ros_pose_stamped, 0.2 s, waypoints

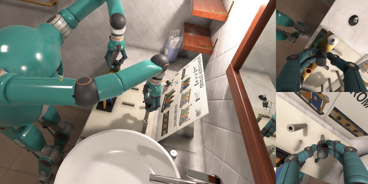R 601 -4 113, -1 0 -100, 60 -80 0, 22, tips 0 -21 144, 12 18 146, -12 19 146. L 387 193 157, 1 -1 -100, 83 55 0, 22, tips 0 20 145, 12 -19 146, -12 -20 146. Base. Camera 583 -647 773, -5 73 -68, 98 18 12
right_pose: {position: {x: 0.6014, y: -0.0036, z: 0.1130}, orientation: {x: 0.948, y: 0.317, z: -0.003, w: 0.001}}
right_gripper: {position: 0.0220}
right_thumb: {thumb_x: 0.0000, thumb_y: -0.0206, thumb_z: 0.1445}
right_index: {index_x: 0.0115, index_y: 0.0178, index_z: 0.1461}
right_middle: {middle_x: -0.0115, middle_y: 0.0191, middle_z: 0.1459}
left_pose: {position: {x: 0.3874, y: 0.1928, z: 0.1573}, orientation: {x: 0.473, y: 0.881, z: -0.002, w: 0.004}}
left_gripper: {position: 0.0219}
left_thumb: {thumb_x: 0.0000, thumb_y: 0.0197, thumb_z: 0.1446}
left_index: {index_x: 0.0115, index_y: -0.0190, index_z: 0.1463}
left_middle: {middle_x: -0.0115, middle_y: -0.0197, middle_z: 0.1458}
base: {forward: 0.0000, left: 0.0000, turn_left: 0.000}

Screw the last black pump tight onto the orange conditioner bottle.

right_pose: {position: {x: 0.6012, y: -0.0032, z: 0.1129}, orientation: {x: 0.948, y: 0.317, z: -0.003, w: 0.001}}
right_gripper: {position: 0.0074}
right_thumb: {thumb_x: 0.0000, thumb_y: 0.0002, thumb_z: 0.1355}
right_index: {index_x: 0.0115, index_y: 0.0028, index_z: 0.1400}
right_middle: {middle_x: -0.0115, middle_y: 0.0010, middle_z: 0.1387}
left_pose: {position: {x: 0.3880, y: 0.1916, z: 0.1573}, orientation: {x: 0.675, y: 0.738, z: 0.000, w: 0.006}}
left_gripper: {position: 0.0066}
left_thumb: {thumb_x: 0.0000, thumb_y: -0.0017, thumb_z: 0.1354}
left_index: {index_x: 0.0115, index_y: -0.0009, index_z: 0.1393}
left_middle: {middle_x: -0.0115, middle_y: -0.0036, middle_z: 0.1397}
base: {forward: 0.0000, left: 0.0002, turn_left: 0.000}
